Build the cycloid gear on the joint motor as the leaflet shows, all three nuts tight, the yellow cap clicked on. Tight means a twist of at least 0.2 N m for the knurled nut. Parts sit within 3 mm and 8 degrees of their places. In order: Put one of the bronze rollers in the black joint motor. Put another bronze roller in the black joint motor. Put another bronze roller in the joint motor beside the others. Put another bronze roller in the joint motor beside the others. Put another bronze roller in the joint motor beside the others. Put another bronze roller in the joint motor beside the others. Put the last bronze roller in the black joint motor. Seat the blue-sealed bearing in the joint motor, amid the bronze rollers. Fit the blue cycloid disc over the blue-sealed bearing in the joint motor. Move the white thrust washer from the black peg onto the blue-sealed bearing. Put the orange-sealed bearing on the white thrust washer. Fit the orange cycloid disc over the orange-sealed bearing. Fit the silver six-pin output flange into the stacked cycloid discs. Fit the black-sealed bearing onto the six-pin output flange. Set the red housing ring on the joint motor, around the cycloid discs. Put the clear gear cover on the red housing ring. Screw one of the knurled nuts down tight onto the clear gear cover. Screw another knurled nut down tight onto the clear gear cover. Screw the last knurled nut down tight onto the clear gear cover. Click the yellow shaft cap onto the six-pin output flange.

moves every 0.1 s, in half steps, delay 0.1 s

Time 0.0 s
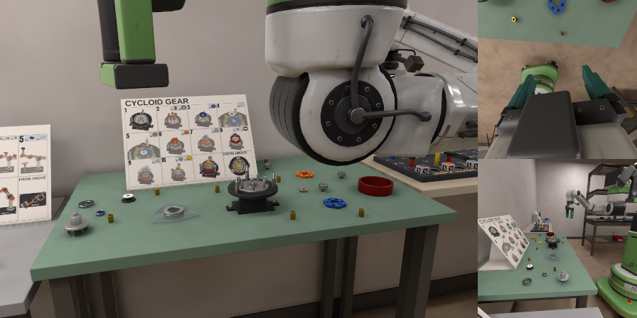C517 R577544440500600500587500549094e618522374

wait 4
Re499496498
R500502500e499494496
Re500494494
Re500496494
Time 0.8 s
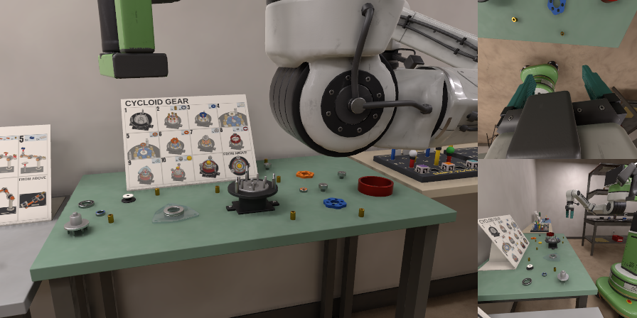C517 R577543440500600500587500549094e618521374

Re498492494
Re498490494
Re498490492
Re498490492
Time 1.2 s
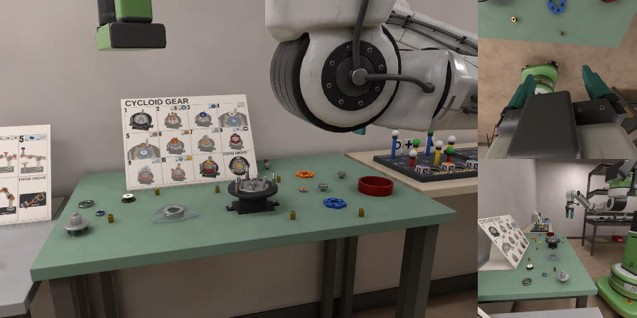C517 R577544440500600500587500549094e618519373

Re498488492
Re496490493
Re496488493
Re496488491
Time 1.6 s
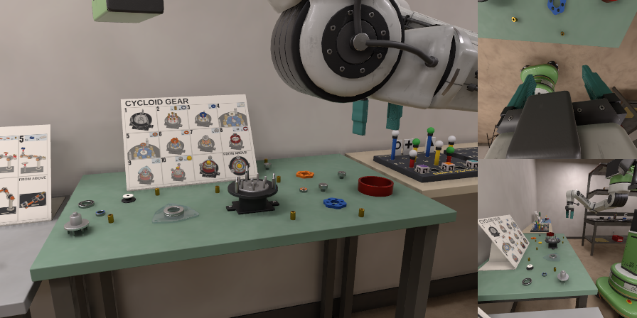C517 R577544440500600500587500549094e617517371

Re496488491
Re496486491
Re496486491
Re494486491
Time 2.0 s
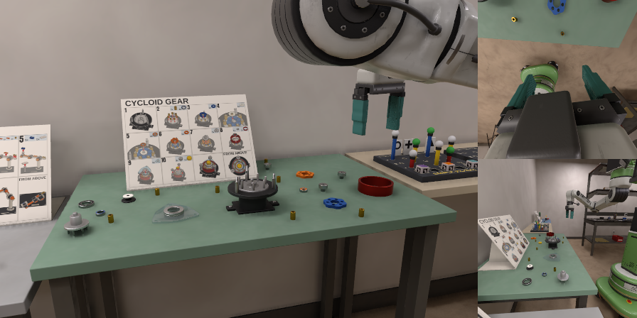C517 R577544440500600500587500549094e616514369

Re494484491
Re494482491
Re493484489
R500498500e493482489
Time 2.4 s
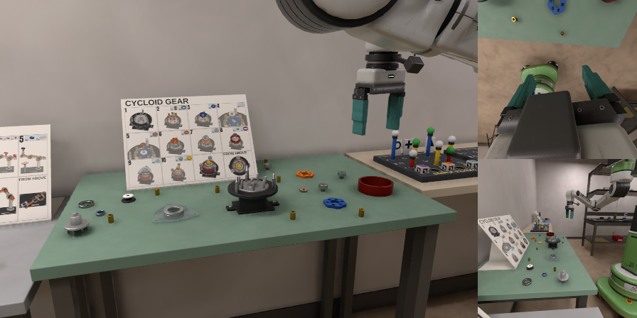C517 R577544440500600500587500549094e615511367

Re494486493
Re497490495
R499498498e497492497
Re499492496
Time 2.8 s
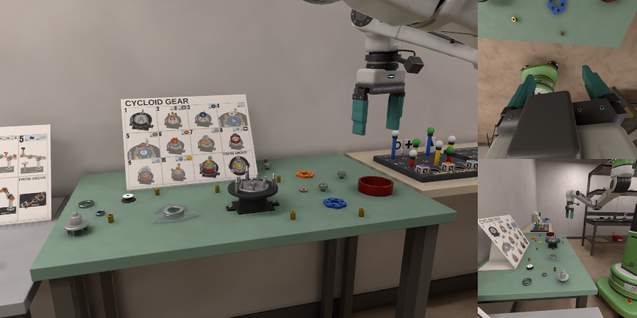C517 R577544440500600500587500549094e614508366

hold
R500498500
hold
hold
hold
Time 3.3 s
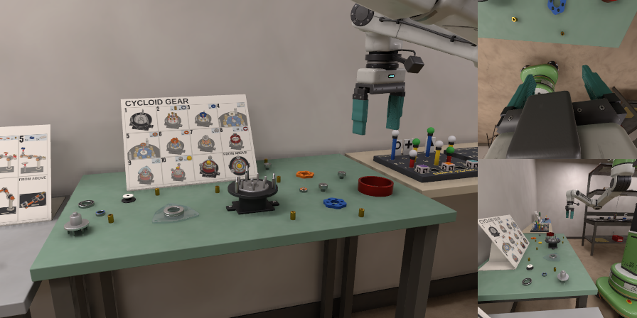C517 R577544440500600500587500549094e614507365

R480498493e504482501
R456496483e510464506
R431494475e510462514
R415494469e500484525
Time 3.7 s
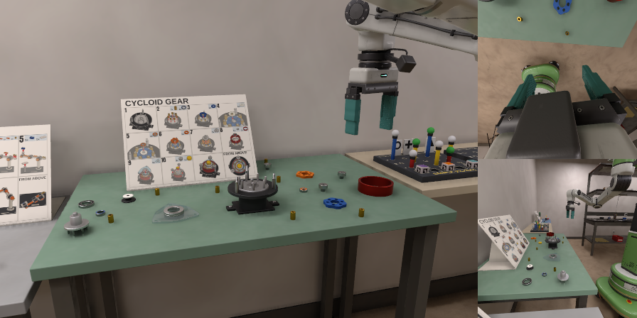C517 R571543438500600500587500549094e615504366

R406494465e491500536
R408494464e482522540
R429494473e454582537
R459496486e448598522
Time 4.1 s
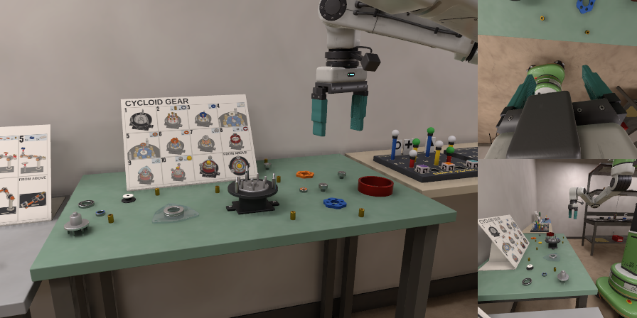C517 R552542431500600500587499549094e613503372

R484500496e467558509
hold
hold
hold
R499500498
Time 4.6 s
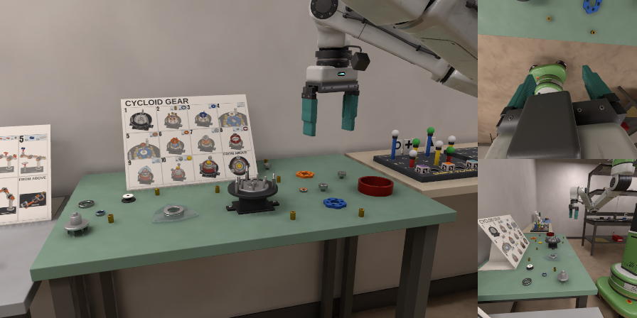C517 R549542430500600500587500549094e607516375

hold
R500500500
hold
B501498499
B505492496
B510484492
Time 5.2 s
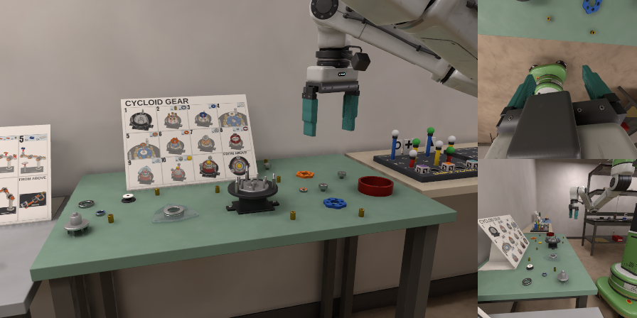C517 R549542430500600500587500549094e607516375

B515475488
B520467484
B524459480
B528453477
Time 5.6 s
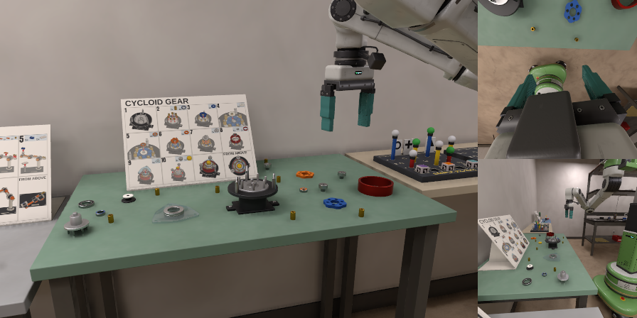C517 R563542444500600500589500545094e616516384

B531448475
B532444473
B533443472
B534443472
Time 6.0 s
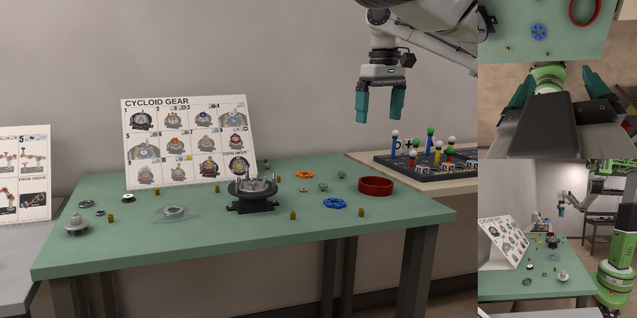C517 R590542466500600500593500538094e638516403

B534444473
B532446475
B528451477
B525457479
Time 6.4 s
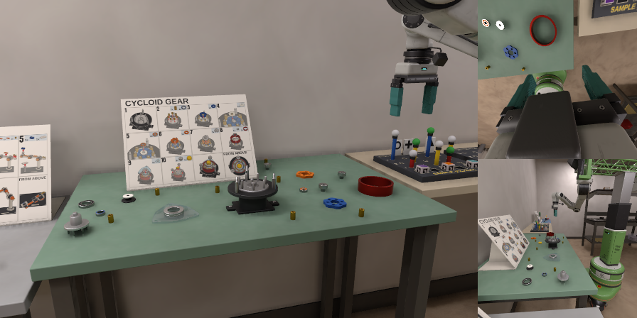C517 R620542488500600500595500530094e662516421

B521464482
B517473487
B511482491
B505491495
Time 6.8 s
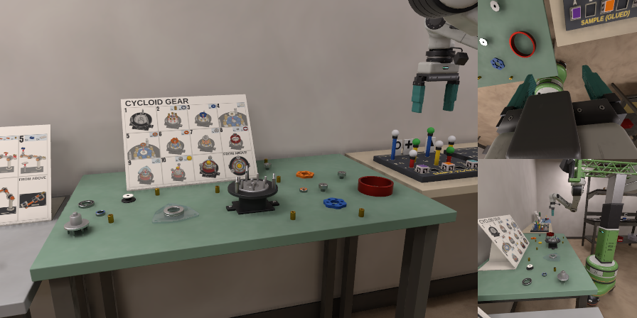C517 R638542499500600500597500526094e679516431

hold
hold
hold
hold
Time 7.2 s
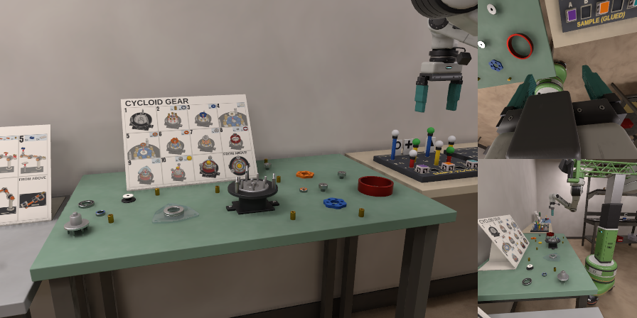C517 R640542500500600500597500525094e682516433

hold
R489516513500492500460e506488510
R476536527500482500460e511474524
R462556542500472500460e516456544
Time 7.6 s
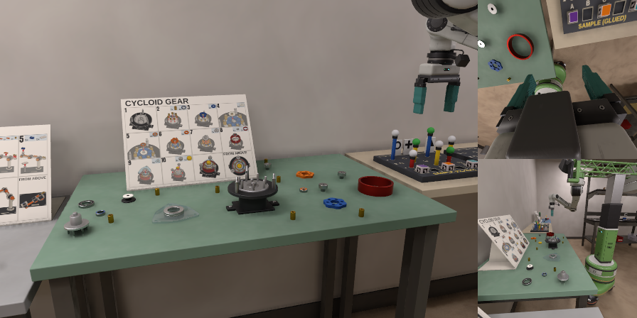C517 R638545502500600500596500529094e682515433

R452568550500464500500e514448561
R442572551500462500500e497476573
R431570548503464501460e478512575
R418564542503468501460
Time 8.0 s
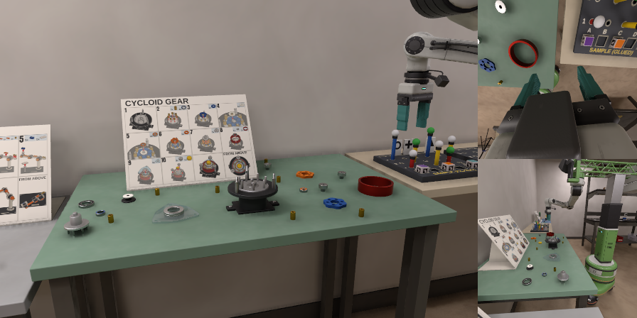C517 R628559512500600499586500552072e684507446

R408558532501474502465
R399548520500480500500
R395540513500484500500
R391532506503486501500
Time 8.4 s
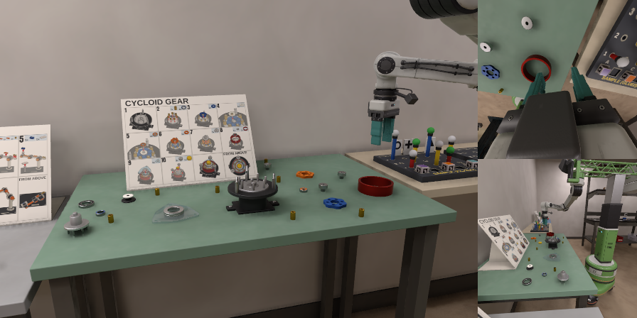C517 R608570518501600499575500566054e675514462

R391528502503488501500
R390528500500490500500
R391528502500490500500e426526565
R390528500501490502500e423522559
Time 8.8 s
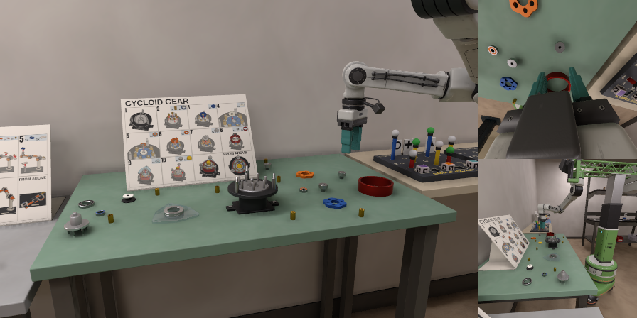C517 R585577519501600499569500572041e662522476

R390528500501490502500e419522555
R391528502500492500500e414522551
R391528502500492500500e409520547
R391526502501490502500e408516540
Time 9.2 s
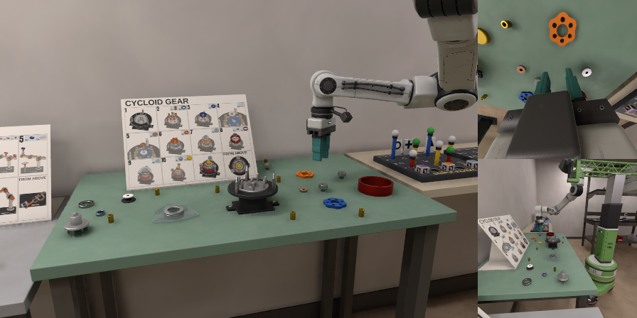C517 R562583519501600499564500577032e644526488

R392526499501490502500e408514536
R397524501501490502500e410510532
R409524501501492502500e418506526
R430518503501494502500
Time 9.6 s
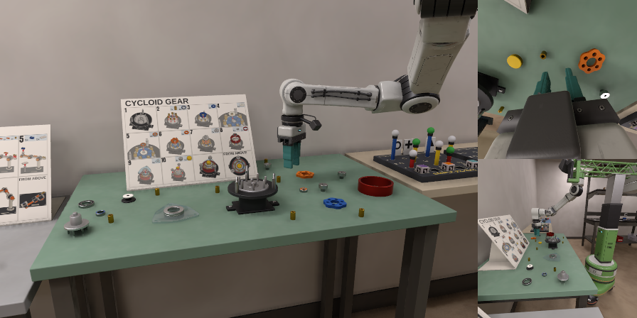C517 R540588519501600499559500581032e624529497

R453510501501496502500
R478504501
R493500499
hold
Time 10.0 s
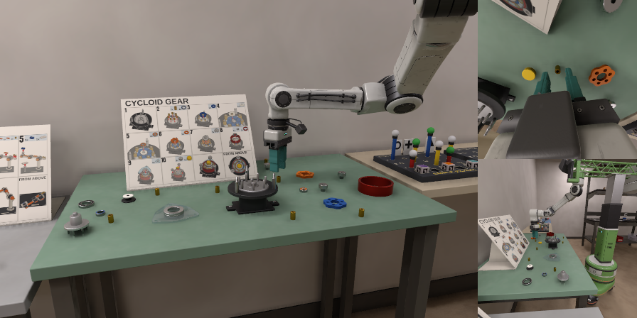C517 R531591519500600500557500582032e614529499

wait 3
R501500502
R503500501
R503498501
hold
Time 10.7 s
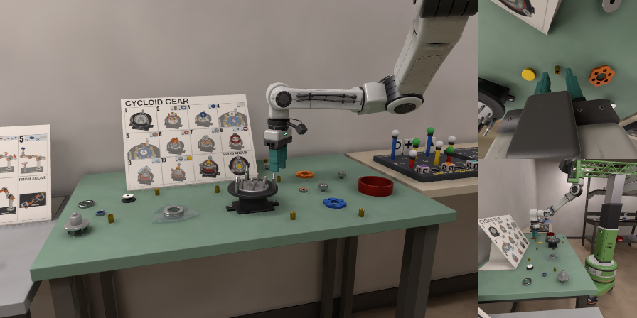C517 R531591519500600500557500582032e615530499

hold
hold
R500518500
R500536500
R499540498
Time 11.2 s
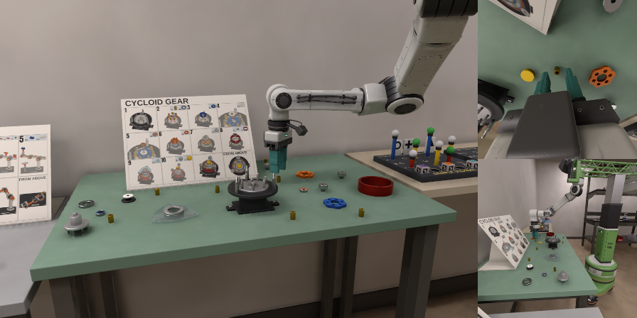C517 R531593520500600500557500582032e615530499

R500532500
R500518500
R500506500
hold
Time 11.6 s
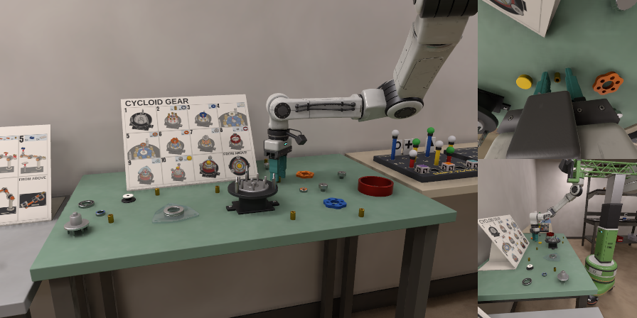C517 R531599520500600500557500582032e614532497

R500500500500498500468
hold
hold
hold
hold
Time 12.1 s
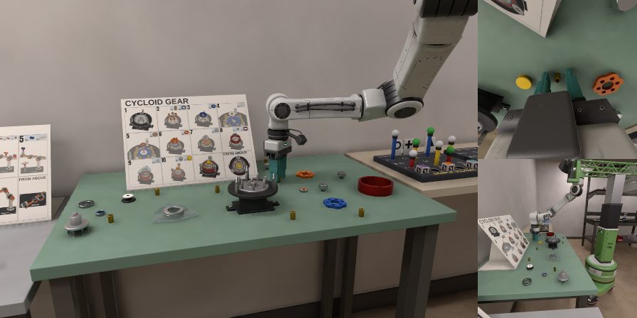C517 R531599520500600500556500583029e614532497

hold
hold
hold
hold
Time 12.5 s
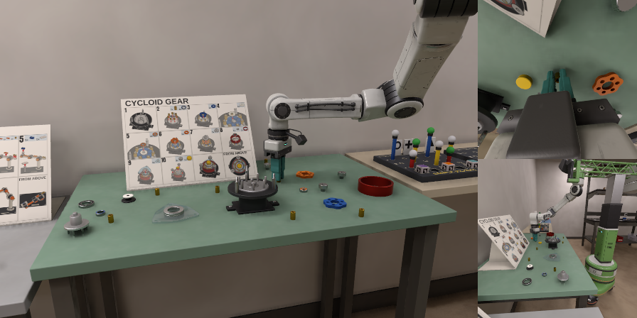C517 R531599520500600500556500583012e614532497

hold
R499478498
R499454494e505482513
R495432480
R489426460
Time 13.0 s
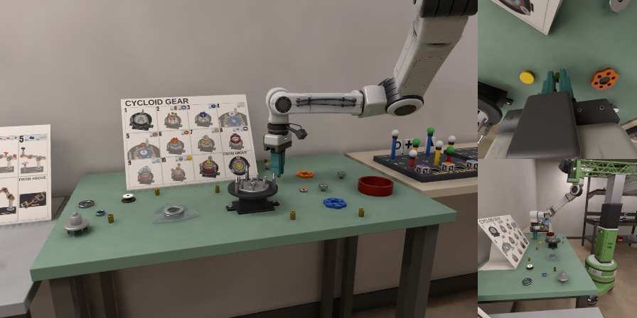C517 R531593519500600500556500583012e614531498

R482434436
R479452418
R476464408e477494508
R474468405e472476523
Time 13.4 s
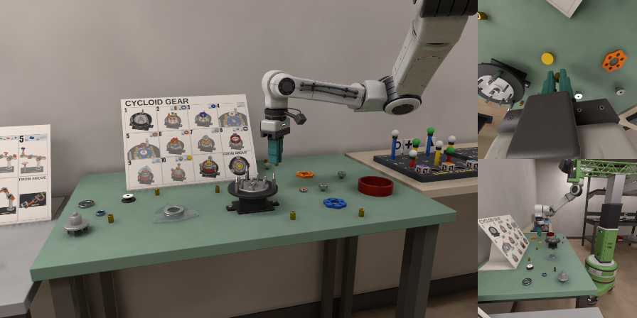C517 R527580504500600500556500583012e613530499

R475468406e466462533
R475470404e457458534
R475470404e449464527
R475470406e440468520
